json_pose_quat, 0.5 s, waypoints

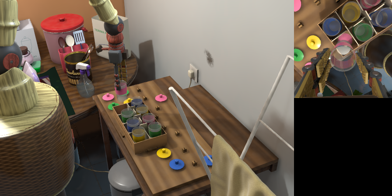R 446 283 225, 0 1 -100, -43 -90 -1, 54. Base. Camera 253 -1132 1085, 18 81 -56, 97 -25 -5
{"arm": {"position": [0.446, 0.283, 0.225], "rotation": [0.006, -0.975, 0.222, -0.001], "gripper": 0.054}, "base": [0.000, 0.000, 0.000]}

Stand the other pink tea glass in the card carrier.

{"arm": {"position": [0.442, 0.277, 0.172], "rotation": [0.008, -0.975, 0.222, 0.001], "gripper": 0.049}}
